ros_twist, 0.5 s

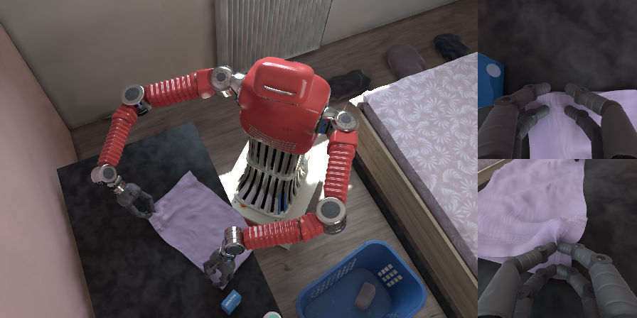R 592 -314 767, 5 71 -71, 100 -7 0, 0, tips 19 -7 146, 18 8 146, -18 4 147, -18 -6 147. L 704 34 764, 40 -14 -91, -32 -95 0, 19, tips 18 18 146, 18 -18 147, -18 -19 147, -18 19 147. Camera 992 244 2355, -43 -19 -88, -43 90 2

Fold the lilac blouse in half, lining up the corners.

right_twist: {linear: {x: 0.001, y: 0.002, z: 0.007}, angular: {x: 0.01, y: -0.01, z: 0.00}}
right_gripper: {position: 0.000}
right_thumb: {thumb_x: 0.000, thumb_y: 0.000, thumb_z: 0.000}
right_index: {index_x: 0.000, index_y: 0.000, index_z: 0.000}
right_middle: {middle_x: 0.000, middle_y: 0.000, middle_z: 0.000}
right_ring: {ring_x: 0.000, ring_y: 0.000, ring_z: 0.000}
left_twist: {linear: {x: 0.000, y: 0.002, z: 0.001}, angular: {x: 0.00, y: 0.00, z: 0.00}}
left_gripper: {position: 0.019}
left_thumb: {thumb_x: 0.000, thumb_y: 0.000, thumb_z: 0.000}
left_index: {index_x: 0.000, index_y: 0.000, index_z: 0.000}
left_middle: {middle_x: 0.000, middle_y: 0.001, middle_z: 0.000}
left_ring: {ring_x: 0.000, ring_y: 0.000, ring_z: 0.000}
